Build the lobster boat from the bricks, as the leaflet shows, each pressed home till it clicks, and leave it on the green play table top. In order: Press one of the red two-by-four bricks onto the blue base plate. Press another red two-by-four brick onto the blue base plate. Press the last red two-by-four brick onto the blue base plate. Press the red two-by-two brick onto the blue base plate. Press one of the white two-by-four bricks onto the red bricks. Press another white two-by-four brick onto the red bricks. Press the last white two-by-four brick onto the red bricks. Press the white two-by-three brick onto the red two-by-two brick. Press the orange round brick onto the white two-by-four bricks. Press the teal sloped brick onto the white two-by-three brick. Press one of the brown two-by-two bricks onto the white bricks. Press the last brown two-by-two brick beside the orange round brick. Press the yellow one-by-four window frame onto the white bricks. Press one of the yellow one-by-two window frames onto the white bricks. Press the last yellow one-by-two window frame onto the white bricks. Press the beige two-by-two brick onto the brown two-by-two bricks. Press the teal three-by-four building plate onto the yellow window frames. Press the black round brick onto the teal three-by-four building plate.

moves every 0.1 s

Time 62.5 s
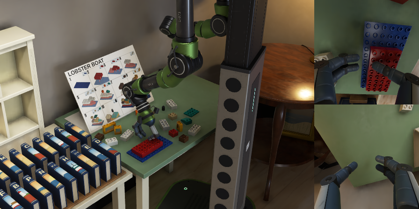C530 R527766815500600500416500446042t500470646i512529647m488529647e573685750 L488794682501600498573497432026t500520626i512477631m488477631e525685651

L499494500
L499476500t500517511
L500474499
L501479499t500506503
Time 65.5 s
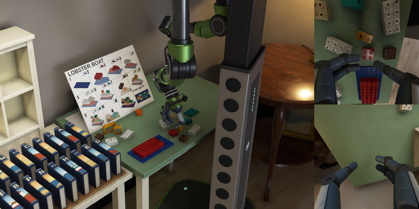C530 R527766815500600500416500446042t500470646i512529647m488529647e573685750 L517788699500600500564500423026t500522630i512479630m488479631e521684642

hold
L501502500
hold
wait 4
L501504498
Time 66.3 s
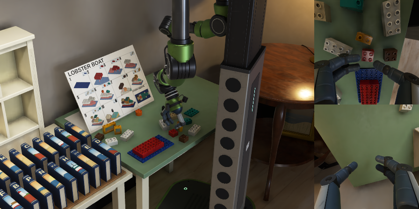C530 R527766815500600500416500446042t500470646i512529647m488529647e573685750 L518789699500600500564500423026t500522630i512479630m488479631e521684643

L501509497499501500500
L501514497
L501516498
L501514499
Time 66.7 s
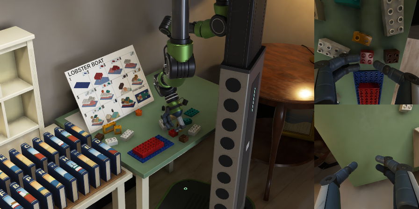C530 R527766815500600500416500446042t500470646i512529647m488529647e573685750 L518793698500600499563499422026t500522630i512479630m488479631e520685645

L500511499
L500506500
hold
hold
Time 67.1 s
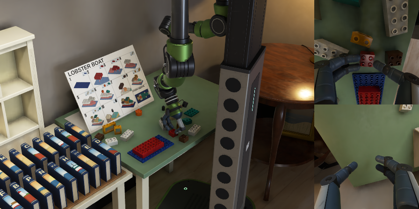C530 R527766815500600500416500446042t500470646i512529647m488529647e573685750 L518795698500600499563499422026t500522630i512479630m488479631e520685647

Lt500495500i500504501m500505500
hold
Lt500495500i500505501m500505500
Lt500499500i500505500m500501500
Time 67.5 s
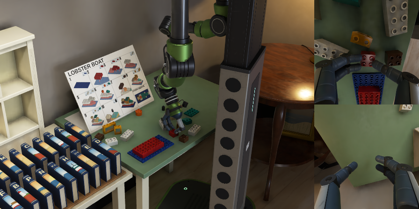C530 R527766815500600500416500446042t500470646i512529647m488529647e573685750 L518795698500600499563499422020t500519631i512483631m488482632e520685647

Li500506499
Lt500498499i500501499m500502499
Lt500495498i500502499m500503499
Lt500494497i500502498m500504498
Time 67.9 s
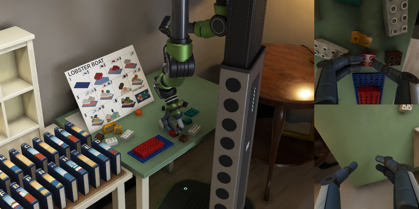C530 R527766815500600500416500446042t500470646i512529647m488529647e573685750 L518795698500600499563499422018t500519630i512483631m488484631e520685647

hold
Li500504498
Lt500494497
Lm500504499
hold
Lt500493496i500505498m500504498
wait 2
L501498500
L500494500
L500490500
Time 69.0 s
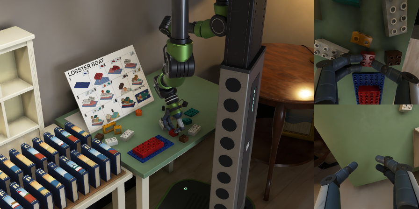C530 R527766815500600500416500446042t500470646i512529647m488529647e573685750 L518794698500600499563499422018t500519630i512483630m488483631e520685646

L500485499
L500478499
L499472498
L494473493501499500500
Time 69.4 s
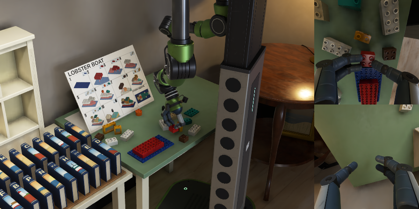C530 R527766815500600500416500446042t500470646i512529647m488529647e573685750 L518787698500600499563499422018t500519630i512483630m488483631e521684642

L488478488501498500500
L479484478500495500500
L471489470500493500500
L469493466500492501500
